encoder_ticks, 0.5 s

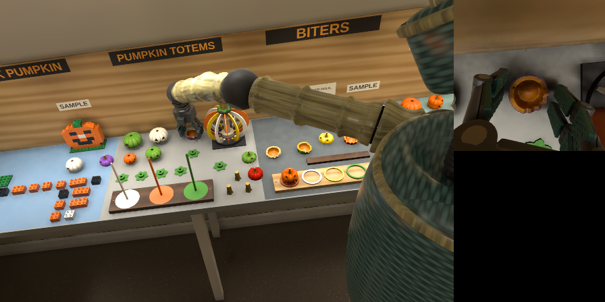R joints 97 -3 -36 45 34 -56 56, 997 -418 26, 3 -14 -99, -98 -21 0, 72. Torso joints 688. Base. Camera 110 546 1054, 44 -60 -67, -86 -50 -12
3147,2016,1638,2562,2440,1408,2686,72,688,0,0,2048

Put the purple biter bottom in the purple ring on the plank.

3145,2016,1638,2562,2441,1411,2691,53,688,0,0,2048
